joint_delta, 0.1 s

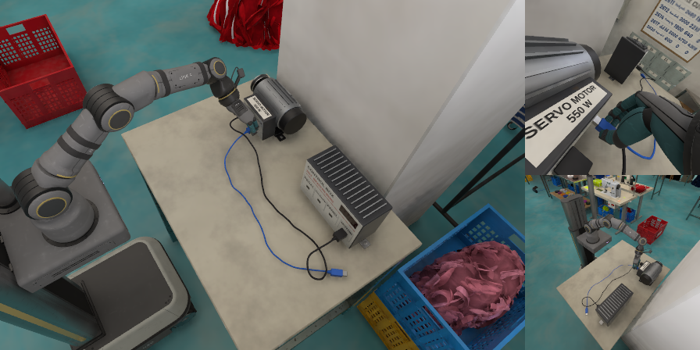R joints -5 51 7 59 -49 70 120, 641 -25 56, 25 -1 -97, 3 -100 2, 12, tips 13 26 104, 17 50 105, 4 51 104. Torso joints 494. Base. Camera 227 -634 925, 33 43 -84, 82 -57 3

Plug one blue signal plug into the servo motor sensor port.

R494528498451506528500488t505532485i499478490m500490496
